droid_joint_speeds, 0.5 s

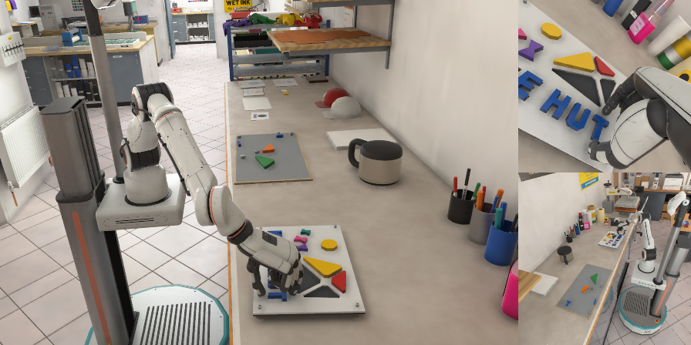R joints 65 41 75 26 59 -99, 468 -583 49, 0 -1 -100, 99 -10 0, 34, tips 20 28 176, 21 105 178, 9 61 98, -14 57 85, -31 57 77. Torso joints 530. Base. Camera 378 -1397 764, 6 90 -43, 100 -9 -4

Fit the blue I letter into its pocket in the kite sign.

[-0.05, -0.25, 0.31, 0.04, 0.01, -0.13, 0.72, 0.002, -0.004, 0.000, 0.002, 0.005, 0.000, 0.000, 0.002, 0.008, 0.000, 0.001, 0.009, 0.001, -0.001, 0.008, 0.000, 0.000, 0.000, 0.000]
